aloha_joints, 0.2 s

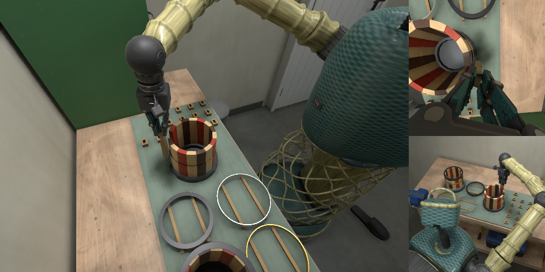R joints 116 11 70 81 117 81 -22, 786 125 199, 0 0 -100, 100 -8 0, 13. Torso joints 590. Base. Camera 691 562 653, -6 -65 -76, -100 8 1
[2.017, 0.191, 1.225, 1.412, 2.046, 1.407, -0.388, 0.12, 0.590, 0.000, 0.000, 0.000]

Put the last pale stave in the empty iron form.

[2.020, 0.194, 1.225, 1.425, 2.046, 1.403, -0.378, 0.06, 0.590, 0.000, 0.000, 0.000]
